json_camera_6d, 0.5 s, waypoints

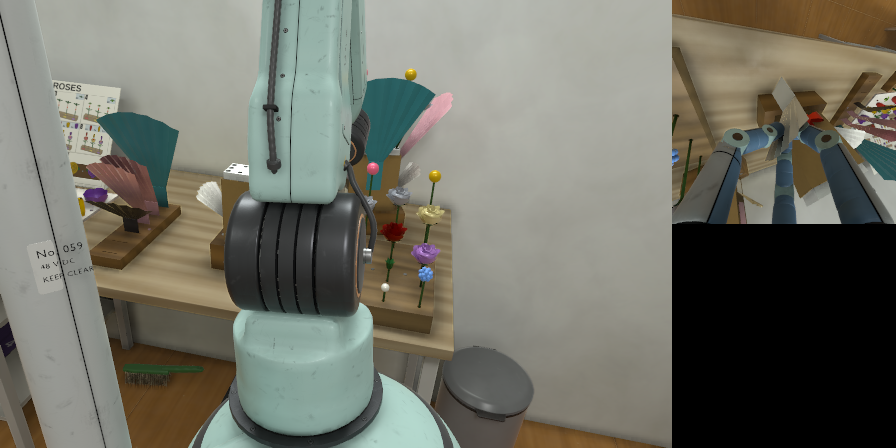R -94 8 927, -43 57 71, -70 -70 14, 0, tips 0 -8 146, 5 3 145, -5 3 146. Base. Camera 570, 7 -88 -47
{"arm": {"position": [-0.094, 0.008, 0.927], "rotation": [-0.576, 0.432, -0.694, -0.698, -0.701, 0.142], "gripper": 0.000, "thumb": [0.000, -0.008, 0.146], "index": [0.005, 0.003, 0.145], "middle": [-0.005, 0.003, 0.146]}, "base": [0.000, 0.000, 0.000]}

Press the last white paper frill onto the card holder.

{"arm": {"position": [-0.055, -0.034, 0.990], "rotation": [-0.423, 0.580, -0.696, -0.688, -0.706, -0.169], "gripper": 0.046, "thumb": [0.000, 0.023, 0.122], "index": [-0.029, -0.017, 0.109], "middle": [0.031, -0.017, 0.106]}, "base": [0.000, 0.000, 0.000]}
